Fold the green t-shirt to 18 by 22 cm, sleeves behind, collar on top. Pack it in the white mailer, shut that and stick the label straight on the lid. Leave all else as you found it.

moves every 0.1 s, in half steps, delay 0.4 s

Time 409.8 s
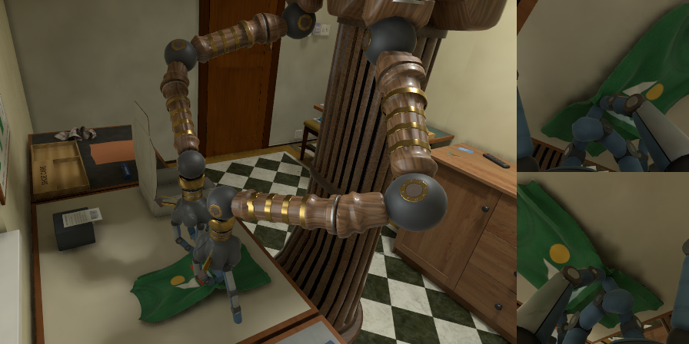C527 R466687465506599490586500551000t500493677i646500657m499513679r526500613e440557555 L485686433494599510414500449001t500507677i646500657m500487679r526500614e582583390

R502494502 L502494502
R502488502 L502490502
R500484502 L500484502
R499482504 L500482502500500502500
R501478504498500502500 L502478502
R504474503 L502474502
R502468500500500502500e494478497 L502468502498500502500
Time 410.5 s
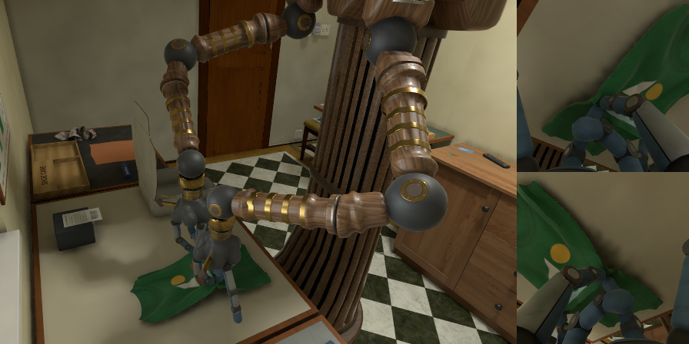C527 R466685465506599490586500551000t500493677i646500657m499513679r526500613e440556556 L485685433494599510414500449001t500507677i646500657m500487679r526500614e582582390

R502466502500500502500e495476495 L502466502
R502464502e494476501 L502464502500500502500
R502464502500500502500 L502464502500500502500
R502464502 L502462502
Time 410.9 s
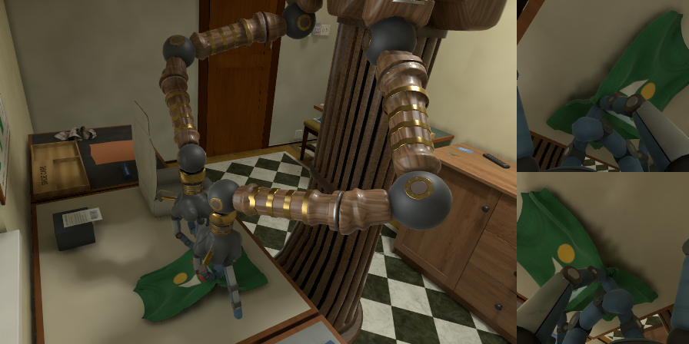C527 R466680465505599489586502551000t500493677i646500657m499513679r526500613e438552557 L485680433493599510414499449001t500507677i646500657m500487679r526500614e583580388

R502462502498500502500 L500462502498500502500
R501462504498500502500 L502464502
R501464504 L501464504500500502500
R502464502500500502500e496476497 L501464504499500504500
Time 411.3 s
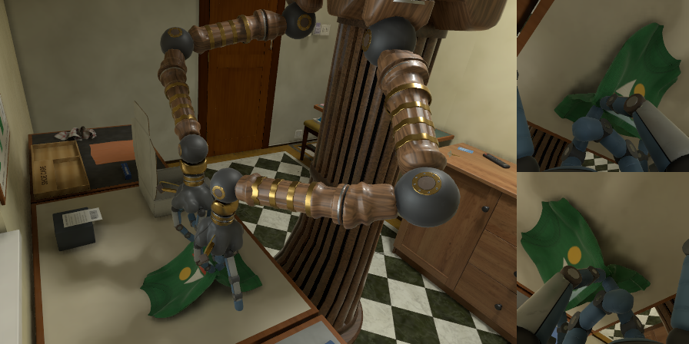C527 R466673465503599488586503551000t500493677i646500657m499513679r526500613e436547558 L485672433491599509414497449001t500507677i646500657m500487679r526500614e584577386

R504464503498500502500e496476497 L502464502
R502462502498500502500 L502462502
R502464502500500502500 L502462502500500502500
R500464502500500502500 L501464504
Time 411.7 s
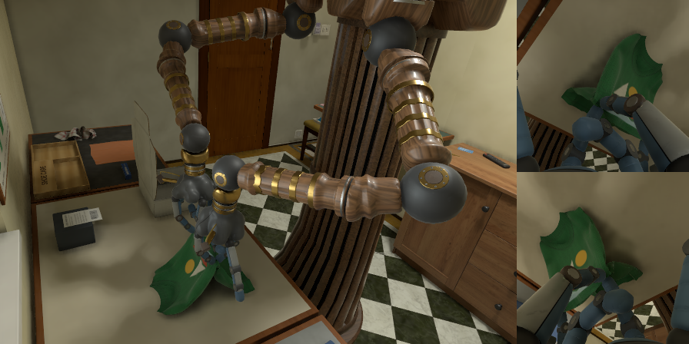C527 R466665465502599487586505551000t500493677i646500657m499513679r526500613e435541559 L485664433489599508414495449001t500507677i646500657m500487679r526500613e586573385

R502464502498500502500 L502464502498500502500
R501464504498500502500 L502464502498500502500
R503464505499500504500e498474500 L502464502498500502500e503494496
R504462503497500506500e498470498 L501464504497500506500e507494497
